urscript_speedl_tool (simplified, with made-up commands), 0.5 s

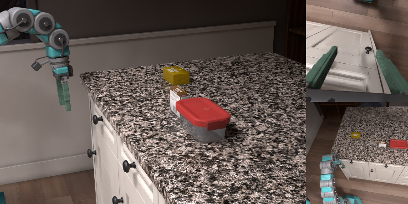R -324 570 1634, 6 100 -6, -40 7 91, 80. Camera 1409, -1 33 94, 100 3 0

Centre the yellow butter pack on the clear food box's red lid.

speedl(in_tool([-0.025, -0.071, -0.109, 0.62, -0.16, -0.73]), a=5)
rq_move(0)
